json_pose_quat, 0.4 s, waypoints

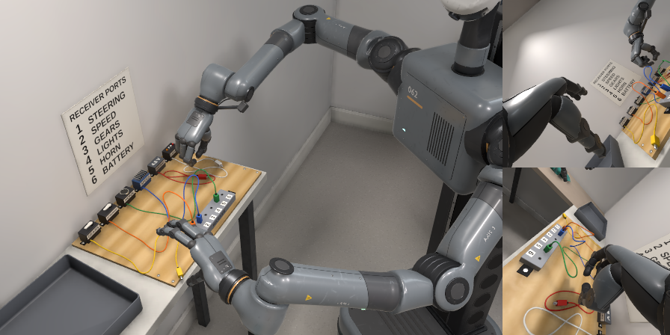R 614 -304 85, 13 -7 -99, 82 56 7, 4, tips 17 32 108, 25 61 109, 6 44 75, -13 40 67. L 741 67 151, 54 -68 -50, -3 58 -82, 96, tips 17 13 122, 29 -106 123, 6 -107 125, -18 -107 121. Camera 842 789 929, -26 -74 -62, -93 37 -5
{"right": {"position": [0.614, -0.304, 0.085], "rotation": [0.074, 0.468, 0.881, 0.000], "gripper": 0.004, "thumb": [0.017, 0.032, 0.108], "index": [0.025, 0.061, 0.109], "middle": [0.006, 0.044, 0.075], "ring": [-0.013, 0.040, 0.067]}, "left": {"position": [0.741, 0.067, 0.151], "rotation": [0.241, -0.142, 0.854, -0.438], "gripper": 0.096, "thumb": [0.017, 0.013, 0.122], "index": [0.029, -0.106, 0.123], "middle": [0.006, -0.107, 0.125], "ring": [-0.018, -0.107, 0.121]}}

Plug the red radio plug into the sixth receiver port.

{"right": {"position": [0.619, -0.337, 0.026], "rotation": [-0.111, 0.463, 0.879, 0.007], "thumb": [0.017, 0.031, 0.108], "middle": [0.006, 0.044, 0.074]}}
